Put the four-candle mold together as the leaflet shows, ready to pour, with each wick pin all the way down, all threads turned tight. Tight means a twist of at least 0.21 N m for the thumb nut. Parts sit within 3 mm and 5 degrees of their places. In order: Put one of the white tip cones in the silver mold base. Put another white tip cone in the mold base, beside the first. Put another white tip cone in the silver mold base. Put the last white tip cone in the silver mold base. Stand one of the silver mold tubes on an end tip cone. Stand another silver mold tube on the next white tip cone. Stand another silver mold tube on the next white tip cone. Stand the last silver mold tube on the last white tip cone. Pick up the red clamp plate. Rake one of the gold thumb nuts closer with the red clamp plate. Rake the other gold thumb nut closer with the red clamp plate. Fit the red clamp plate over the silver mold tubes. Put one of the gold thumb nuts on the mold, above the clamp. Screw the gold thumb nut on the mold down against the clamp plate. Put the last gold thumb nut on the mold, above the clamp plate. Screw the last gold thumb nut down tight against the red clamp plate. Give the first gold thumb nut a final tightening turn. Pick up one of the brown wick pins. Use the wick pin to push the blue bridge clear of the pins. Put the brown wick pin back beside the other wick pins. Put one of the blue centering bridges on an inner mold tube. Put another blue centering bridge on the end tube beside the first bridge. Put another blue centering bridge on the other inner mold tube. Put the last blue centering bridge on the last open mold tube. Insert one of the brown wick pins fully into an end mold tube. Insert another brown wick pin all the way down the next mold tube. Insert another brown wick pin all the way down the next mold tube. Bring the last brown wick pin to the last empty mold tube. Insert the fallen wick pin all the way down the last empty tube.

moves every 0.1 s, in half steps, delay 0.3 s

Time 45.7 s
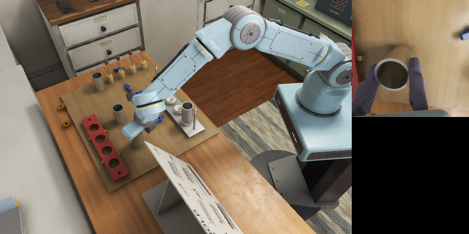C550 R467697397475594523567500574041e544607417

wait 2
R500488500
R504474505
R524468522500504500500
R547472542500510500500
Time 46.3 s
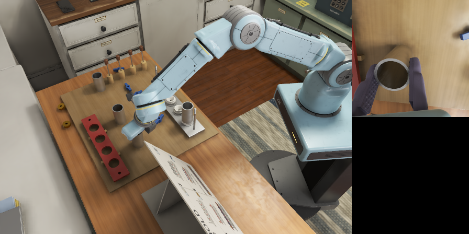C550 R467697397475594523567500574040e544607417

R562478556500514500500
R569482563500514500500e537438538
R571484567500514500500
R571484567500514500500
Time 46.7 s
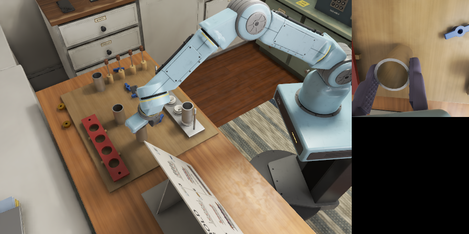C550 R472691401475594524570500572040e548599420

R571484564501514498500
R571486564501516498500
R569486563500516500500
R562488556500512500500
